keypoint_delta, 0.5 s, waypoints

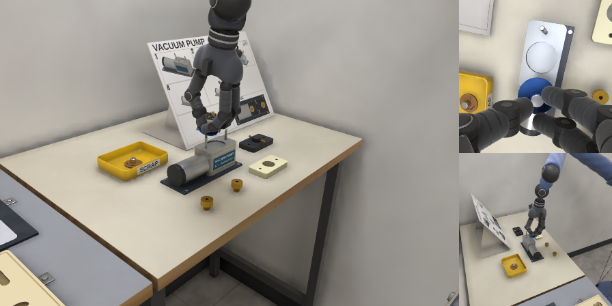R -34 305 817, -15 98 13, 83 19 -53, 3, tips 0 -14 176, 15 15 178, -15 8 176. Base. Camera 444, 2 42 91, 100 -5 0

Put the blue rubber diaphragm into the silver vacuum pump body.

R497530555538510467533501474t500504498i500494498 B500501500
